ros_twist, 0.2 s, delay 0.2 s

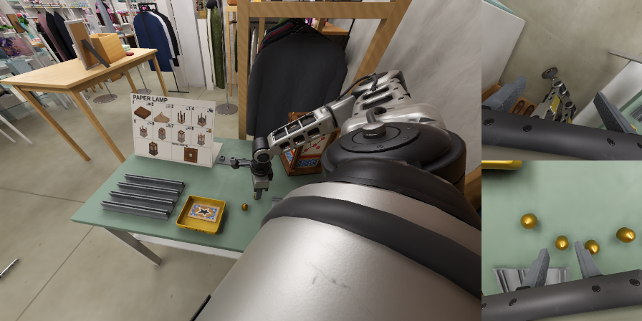R 274 -379 50, 0 0 -100, 68 -73 0, 42. L 240 400 331, 0 0 -100, 79 -62 0, 110. Base. Head -50 45. Camera 92 -62 574, 46 -54 -71, -77 -64 0

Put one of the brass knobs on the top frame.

right_twist: {linear: {x: -0.001, y: -0.004, z: -0.079}, angular: {x: 0.00, y: 0.00, z: 0.00}}
right_gripper: {position: 0.042}
left_twist: {linear: {x: 0.000, y: 0.000, z: 0.000}, angular: {x: 0.00, y: 0.00, z: 0.00}}
left_gripper: {position: 0.110}
cmd_vel: {linear: {x: 0.000, y: 0.000}, angular: {z: 0.00}}
head: {pan: 0.00, tilt: 0.00}
